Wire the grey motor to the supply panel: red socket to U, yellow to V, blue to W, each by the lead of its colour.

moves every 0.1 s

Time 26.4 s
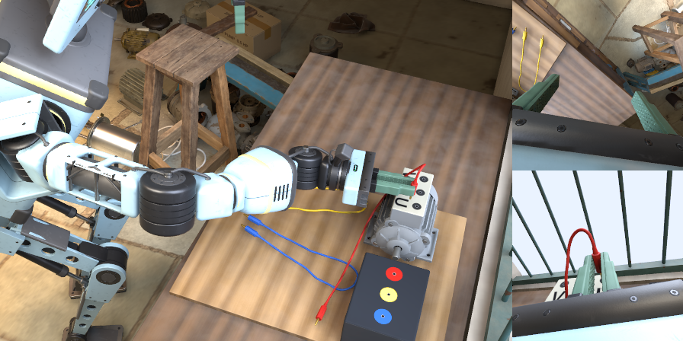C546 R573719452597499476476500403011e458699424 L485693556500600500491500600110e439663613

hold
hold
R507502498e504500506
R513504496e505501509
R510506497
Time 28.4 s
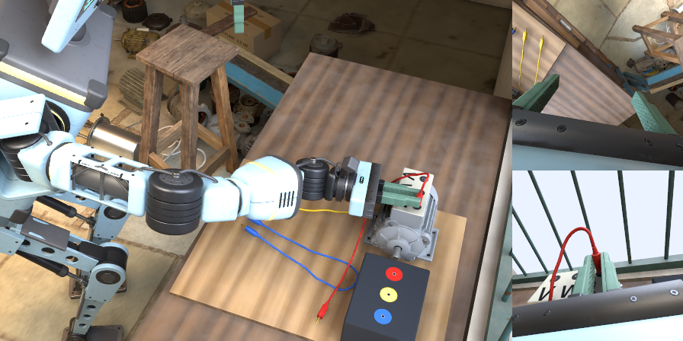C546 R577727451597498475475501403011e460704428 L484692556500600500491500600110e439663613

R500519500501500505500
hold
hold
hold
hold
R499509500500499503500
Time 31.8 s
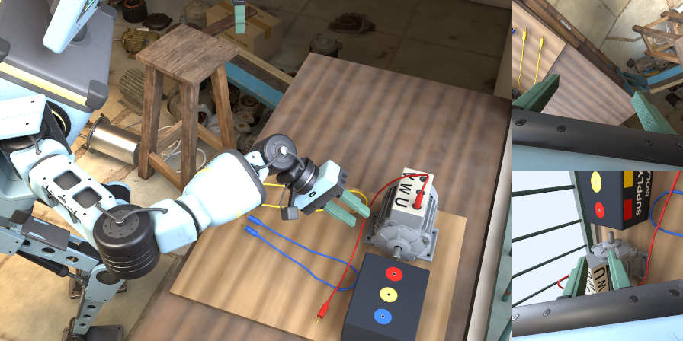C546 R546730441578560480444580521030e443703405 L485692556500600500491500600110e439663613

R486508487540528506500
R488509487538530506500
R489509487536532506500
R489508487535535506500e498501498
R488508487533537507500e497500498
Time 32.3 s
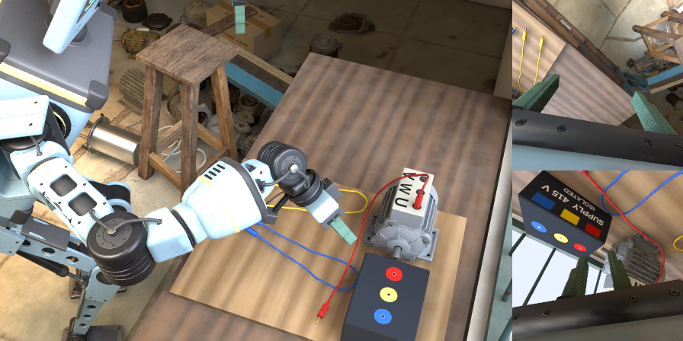C546 R540735433559580489474532591030e441705403 L485693556500600500491500600110e439663613

R489508487531539507500e500501500
R490509487530540507500e500502500
R490511486527542508500e501503501
R491510486525543508500e503501502
R491511486523545508500
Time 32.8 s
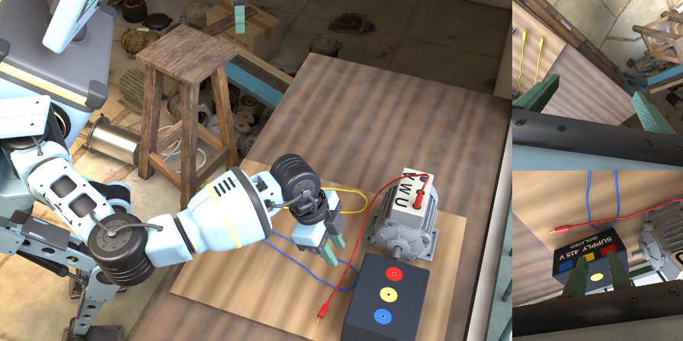C546 R534741426539592497549482586030e441706403 L485693556500600500491500600110e439663613

R492511486520547509500
R492512486517548510500
R492514487515548510500
R492515487511549509500e509501507
R493517487508550510500e509500509
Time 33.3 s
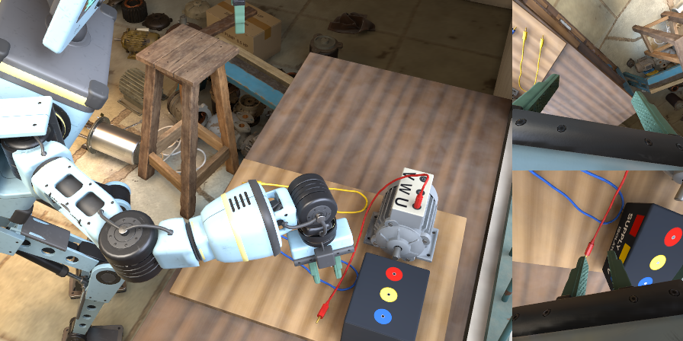C546 R530747419521598498597480516030e444708406 L485693556500600500491500600110e439663613

R495517489506546508500
R496518491503540506500
R497516494501528503500
R498514497500516501500
R499509499500507500500
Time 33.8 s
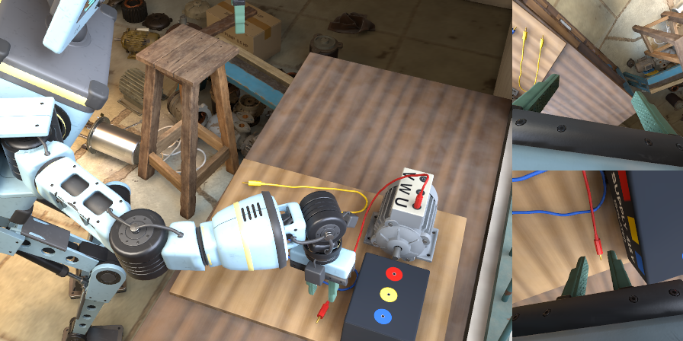C546 R528757415508600495588490453030e447711409 L485693556500600500491500600110e439663613

hold
R500501500
hold
R500501500500500500492
R501507500
R503517500
R503524500
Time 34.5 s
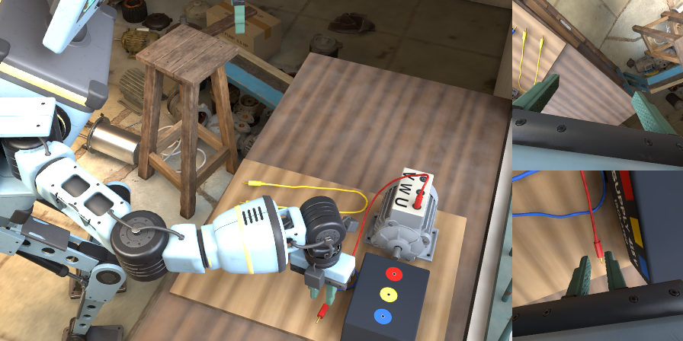C546 R529761415509600495587490453022e448713410 L485693556500600500491500600110e439663613

R502526499
R502521498
R502515499
R501507500
R500503500
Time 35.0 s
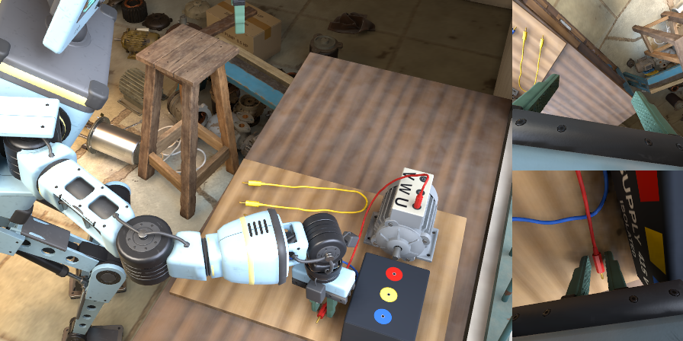C546 R530771414508600495588490453022e448717411 L485693556500600500491500600110e439663613

R500501500500500500478
hold
hold
hold
hold
hold
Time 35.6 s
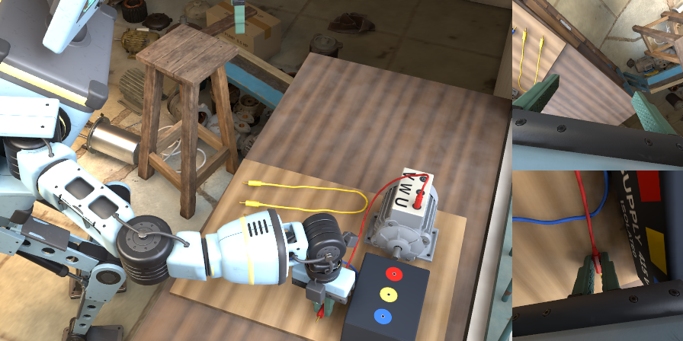C546 R530771415508600495588490453011e448717411 L485693556500600500491500600110e439663613

R497492502e496493496
R492482505
R486464512
R483453518500498499500
R488460516497485497500
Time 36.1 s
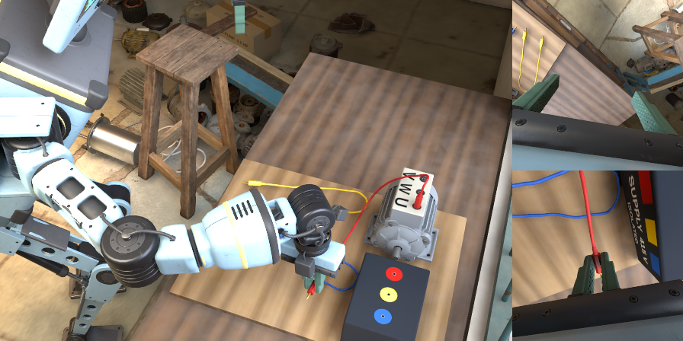C546 R524754420511599495589488456011e444711406 L485693556500600500491500600110e439663613

R494476510494470496500
R500488505491461495500e489494491
R502492503488456493500e487495489
R502495503486454494500e487499490
R502495502484455495500e488500491
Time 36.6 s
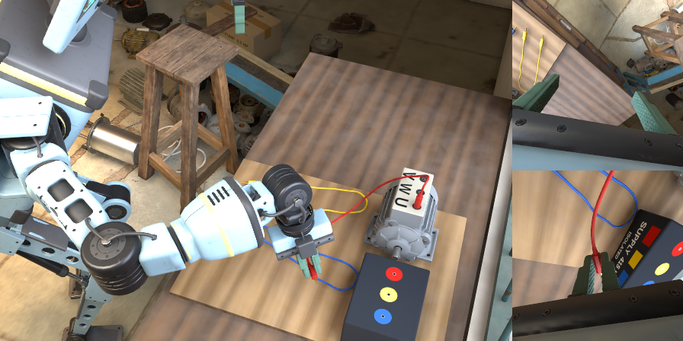C546 R524748423529595488591477535011e438709401 L485692556500600500491500600110e439663613

R503495502482456496500e489498492
R502495502480456496500e489499492
R502494502478456497500e489499493
R502494502476457498500e489499493
R503495503475459498500e492499495
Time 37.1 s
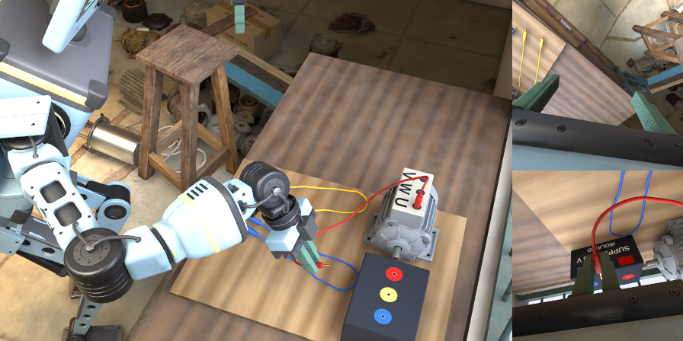C546 R525746424548586481532502595011e432708397 L485693556500600500491500600110e439663613

R503496503473460499500e492500495
R503494503471461500500e493498496
R502494503469462500500
R503494503468464501500
R503495503467466502500
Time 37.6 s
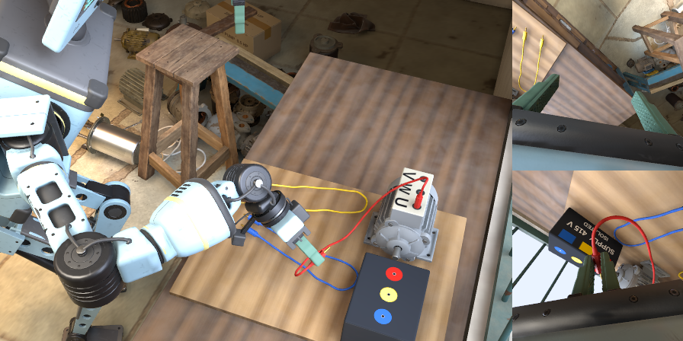C546 R526742426564572475467555577011e428708394 L485693556500600500491500600110e439663613

R503494504465467502500
R503494504464467502500
R504494503463470503500e497497498
R504495504461472504500e499496499
R504494505460473504500e502496501
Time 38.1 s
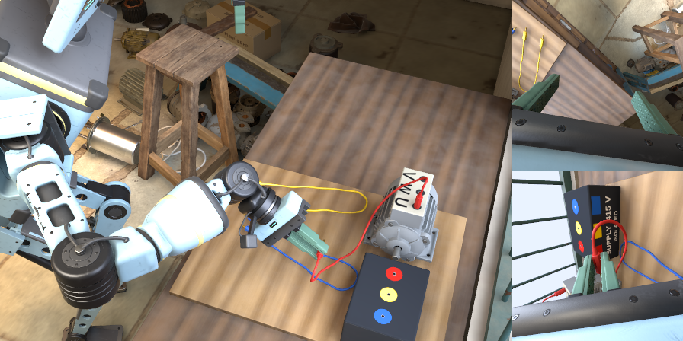C546 R528739428578556470441580496011e427707394 L485693556500600500491500600110e439663613

R505495505459475504500
R506495505459477505500
R506495506458478505500
R508495507456480505500
R510497507456483505500
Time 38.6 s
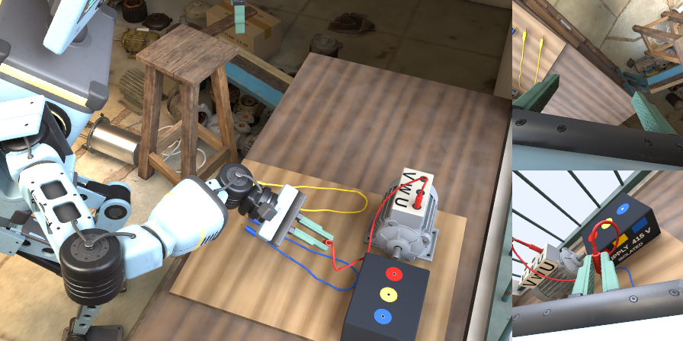C546 R531737431586538467451545425011e429706395 L485692556500600500491500600110e439663613

R515499507461486505500e514495509
R519501506467489504500
R519502503480494502500
R515505499492498501500
R508502498
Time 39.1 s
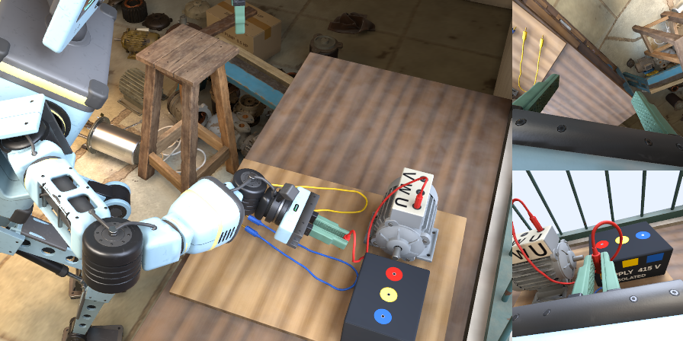C546 R541738433590525465464500407011e437705400 L485693556500600500491500600110e439663613

hold
R500500500500500500500
hold
R501500500
R508497496499500498500
R517493491498500496500
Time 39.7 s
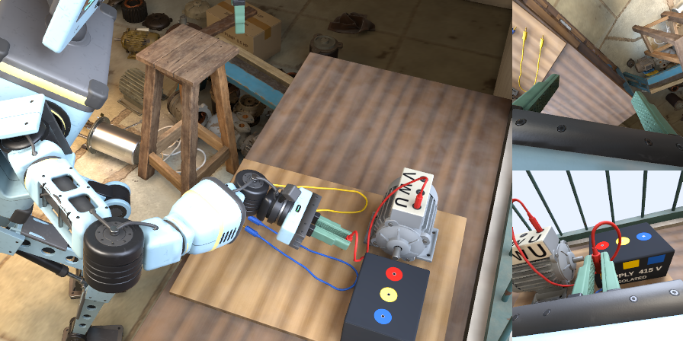C546 R542737432591524465464500407011e437705400 L485693556500600500491500600110e439663613

R527491486497500492500
R535491482496500489500
R536494482495500487500e517506514
R533498484495500487500
R525506489496499491500
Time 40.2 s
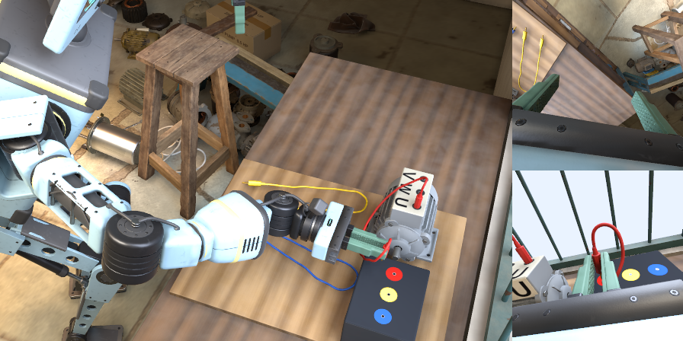C546 R560734424593504464464500407011e445709407 L485693556500600500491500600110e439663613

R517514492
R508514496
R502511499
R500508500
R500507500
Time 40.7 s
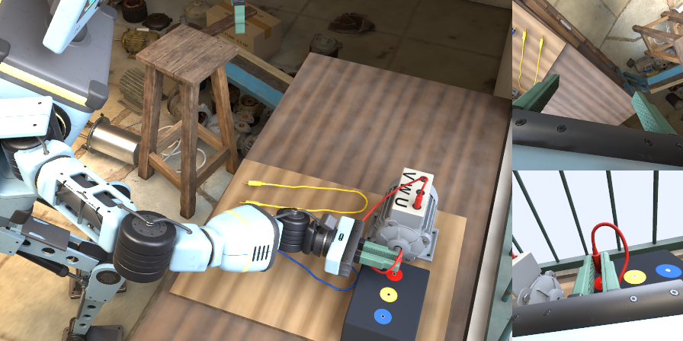C546 R564740422593500464464500407011e448713410 L485693556500600500491500600110e439663613

R500507500
R500507500
R500507500
R500507500
hold
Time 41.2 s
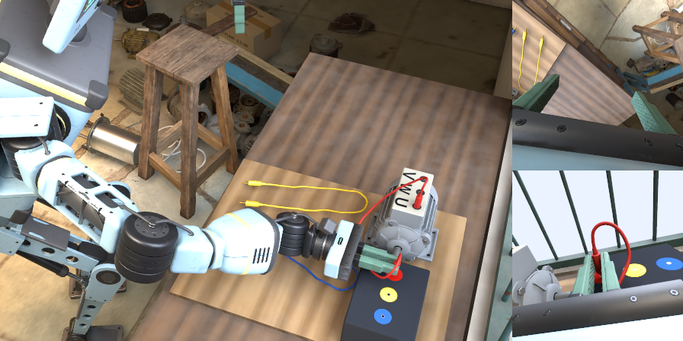C546 R564743422593500464464500407011e448714411 L485693556500600500491500600110e439663613

hold
hold
R500505500
R499508500
R499512500501500502500
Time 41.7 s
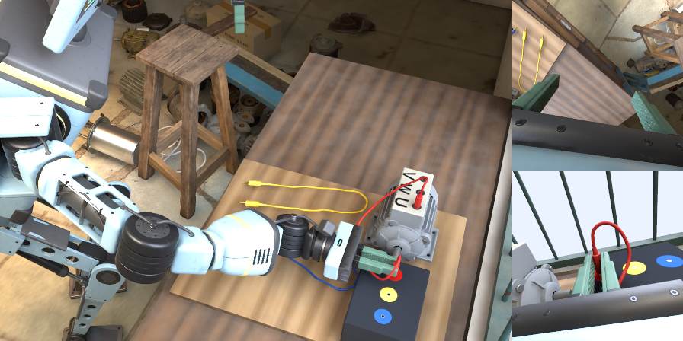C546 R564744422593499464464500407011e448715411 L485692556500600500491500600110e439663613

R500516500501500504500
R499516500501500505500
R499515500
hold
R499514500
R499510500501500503500
R499505500500500502500
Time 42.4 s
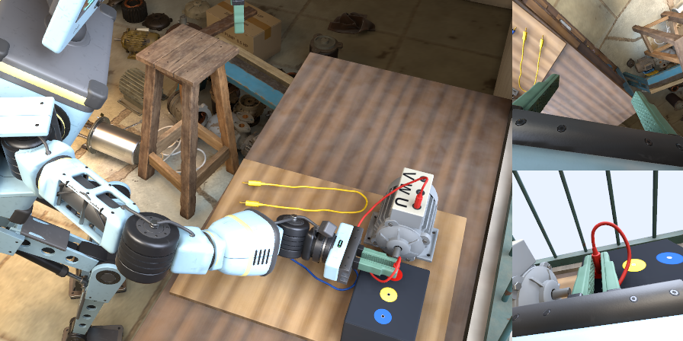C546 R564745422593500464464500407011e449716411 L485693556500600500491500600110e439663613

R499501500500500501500
R499498500
R499497500
R499497500500500500500
hold
hold
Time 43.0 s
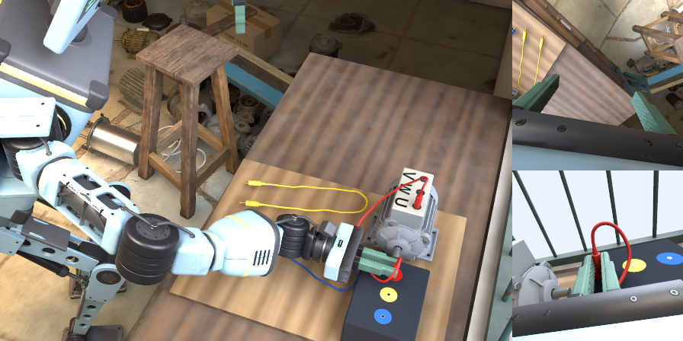C546 R564745422593501464464500407011e448715411 L485693556500600500491500600110e439663613

R499499500
hold
hold
hold
R500500500
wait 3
R500500500500500500512
hold
hold
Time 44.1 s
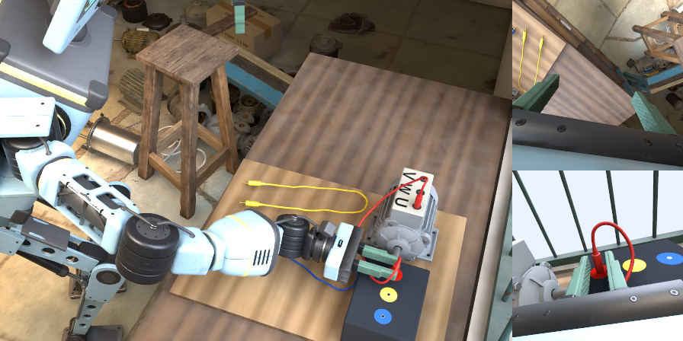C546 R564745422593501464464500407023e448715411 L485693556500600500491500600110e439663613

hold
R498499501
R490496504
R480494510500500502500
R465493522502500508500
R454492534504500515500
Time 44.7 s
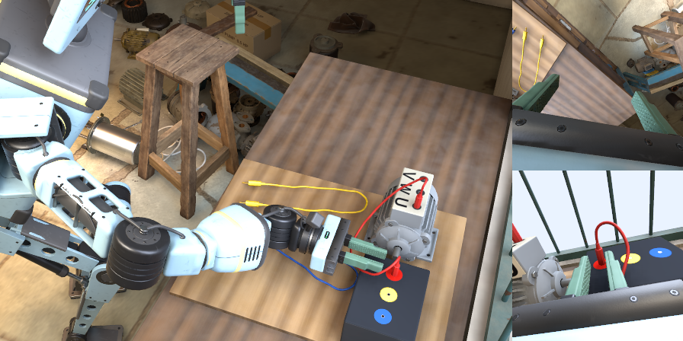C546 R558743425593503464464499407023e444713406 L485693556500600500491500600110e439663613

R453494541505500521500e488479489
R455498544505499525500e496477497
R458501546504498527500
R460502546505497528500
R462503548505497529500
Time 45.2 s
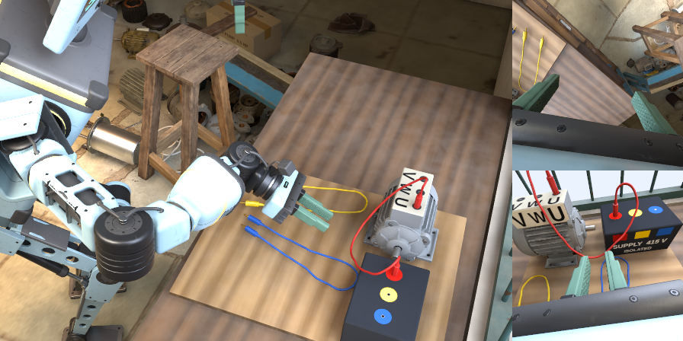C546 R531742450582549469469492405023e442702405 L485693556500600500491500600110e439663613

R463503548505497529500
R464504549506496529500e517481521
R465506548507495530500
R466507548508494530500
R468509548508494529500
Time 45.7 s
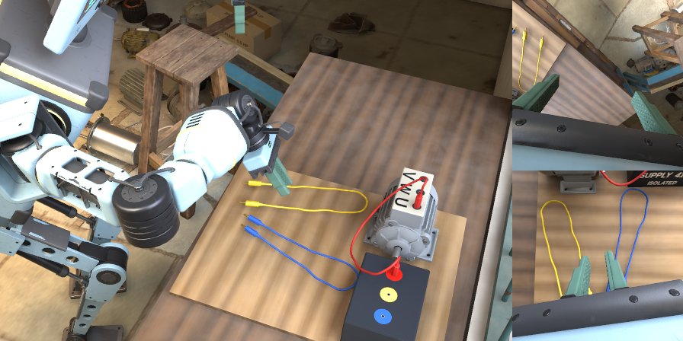C546 R512744473550584480482488402023e451695416 L485693556500600500491500600110e439663613

R469512548509494529500
R470516545509493528500
R475520537508493524500e515510522
R481523529507494519500e512512518
R489521517504497510500e507511510
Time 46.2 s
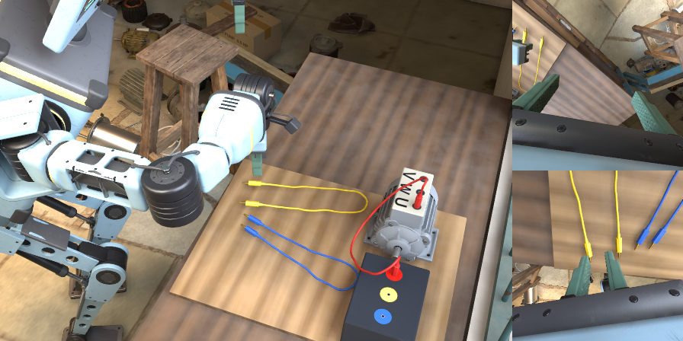C546 R497752496505600497499497400023e460699429 L485692556500600500491500600110e439663613

R495517507502499503500
R499508502
R500502500500500500500
hold
hold
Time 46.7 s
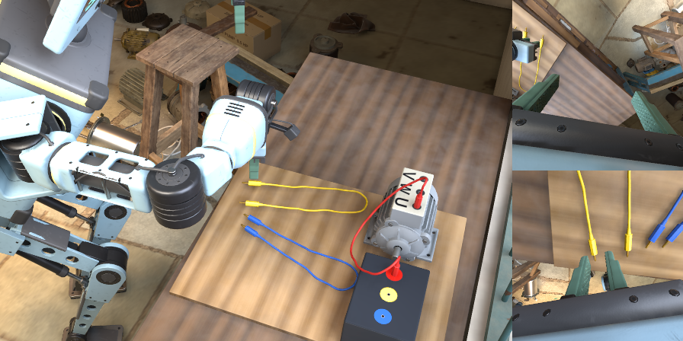C546 R494758499499600500501500400023e461701430 L485692556500600500491500600110e439663613

R502509503500503499503
R504517507500506499500
R503523506500506499500
R502523503500504499500
R500520500500502500500
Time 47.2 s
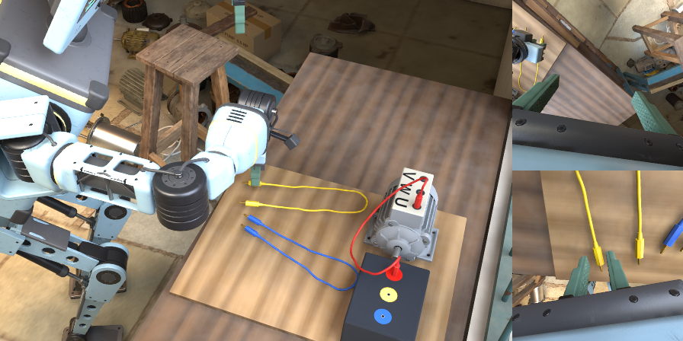C546 R496766502500600500494500400026e462706432 L485693556500600500491500600110e439663613

R500513500
R500506500
hold
hold
R500500500500500500474
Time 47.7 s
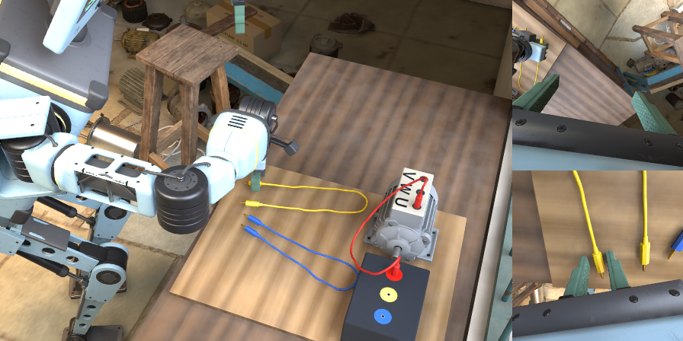C546 R496771502500600500493500400026e462708432 L485693556500600500491500600110e439663613

hold
hold
hold
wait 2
R504493498
R511484495500501499500e499490499
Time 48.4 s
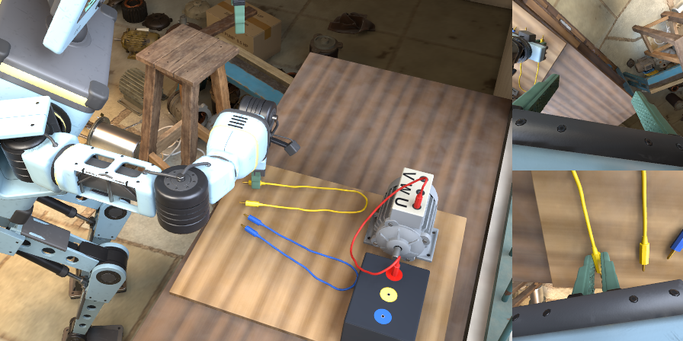C546 R496769501500600500493500400011e462707432 L485693556500600500491500600110e439663613

R520472492499506495500e499483500
R527463489498512490500e498478500
R529464489497519484500
R527470489498525479500
R525474490500527476500
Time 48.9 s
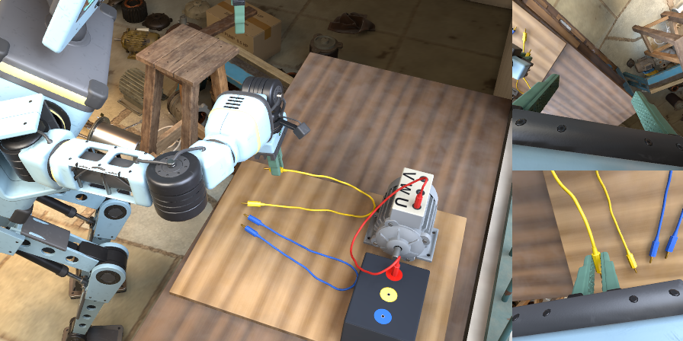C546 R510753496522597494466502406011e461697431 L485693556500600500491500600110e439663613

R525472490502527474500
R525472490504525474500
R526472489506524474500e496491496
R527472488508523473500e496492496
R528471488510521472500
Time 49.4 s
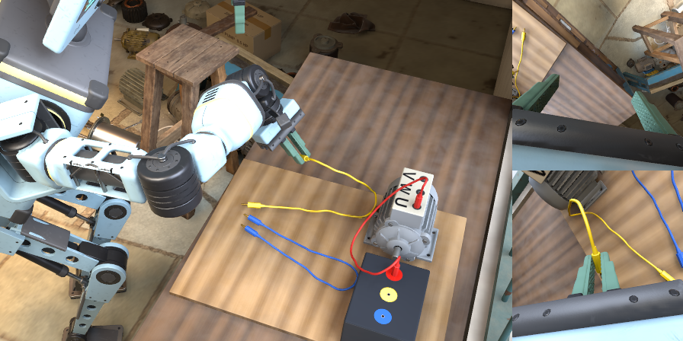C546 R524737490560578484435536433011e459692429 L485693556500600500491500600110e439663613

R530471488511518471500
R532471487510515471500
R536472485507510472500
R539473483502505473500
R540479482487497481500e502499504
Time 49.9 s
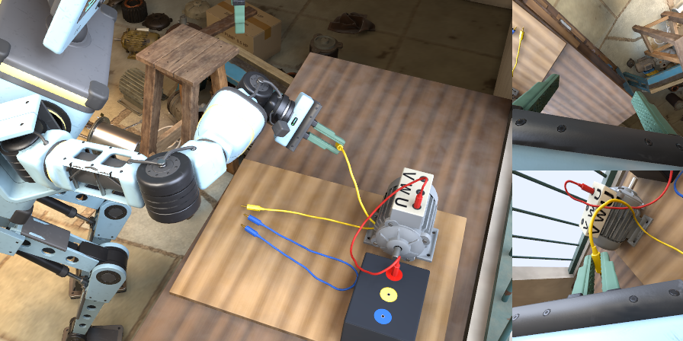C546 R542721483588541476452576456011e459695427 L485693556500600500491500600110e439663613

R539487484470490492500e502492507
R531494488460487502500e502488509
R522501491456487508500e501486509
R515502494459488511500
R510502496465490510500
